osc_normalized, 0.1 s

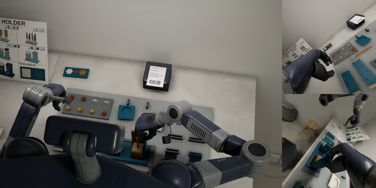R 399 -81 176, 2 4 -100, 1 100 4, 0, tips 16 38 124, 25 53 125, 9 53 125, -9 40 59, -21 38 54. L 460 272 225, 0 -1 -100, -100 0 0, 22, tips 15 -28 125, 23 -65 125, 6 -65 125, -10 -40 67, -21 -39 60. Base. Camera -419 -241 1621, 57 12 -81, 18 -98 -2

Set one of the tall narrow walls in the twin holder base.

[0.000, 0.014, -0.005, 0.000, 0.000, 0.000, 1.00, 0.000, 0.000, 0.000, 0.000, 0.000, 0.000, 0.000, 0.000, 0.000, 0.000, 0.000, 0.000, 0.000, 0.000, 0.000, 0.000, 0.000, 0.000, 0.000, 0.000, 0.000, 0.54, 0.000, 0.000, 0.000, 0.000, 0.000, 0.000, 0.000, 0.000, 0.000, 0.000, 0.000, 0.000, 0.000, 0.000, 0.000, 0.000, 0.000, 0.000]
